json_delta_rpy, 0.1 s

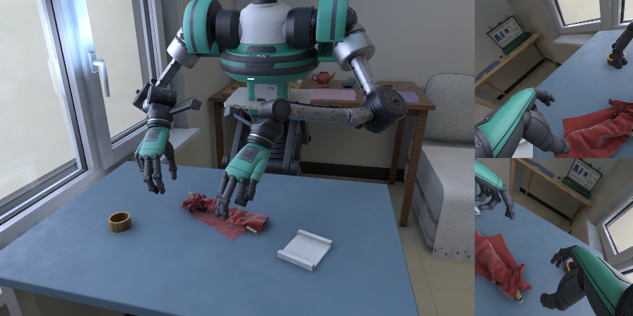R 479 -154 85, 0 16 -99, 100 0 0, 62, tips 15 8 124, 24 86 126, 6 85 125, -10 40 66, -22 39 60. L 532 44 84, -1 -13 -99, -97 25 -3, 86, tips 15 3 125, 22 -99 126, 5 -97 126, -11 -45 100, -20 -36 81. Base. Camera 1180 264 478, -88 -29 -39, -30 95 -3

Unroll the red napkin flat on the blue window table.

{"left": {"grip": 1.00, "thumb": {"thumb_x": -0.4, "thumb_y": 1.5, "thumb_z": -0.5}, "ring": {"ring_x": 1.5, "ring_y": -3.6, "ring_z": -0.3}, "little": {"little_x": -2.1, "little_y": -13.9, "little_z": -2.3}}}
